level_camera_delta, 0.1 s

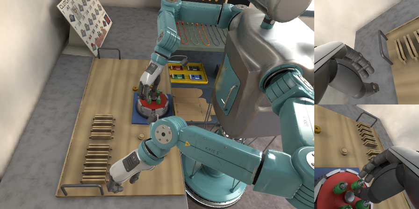R 16 595 621, 1 100 -3, -67 -1 -74, 21, tips 15 29 125, 24 65 126, 7 65 125. L -40 581 256, 0 100 0, 89 0 45, 21, tips 15 -29 125, 23 -64 126, 7 -65 126. Base. Camera 1552, 6 72 69, 100 -8 0

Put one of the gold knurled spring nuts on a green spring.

R501479506500496500502t500498500i500501500m500502500 L500500500500500500501t500500500m500501500 B500500500
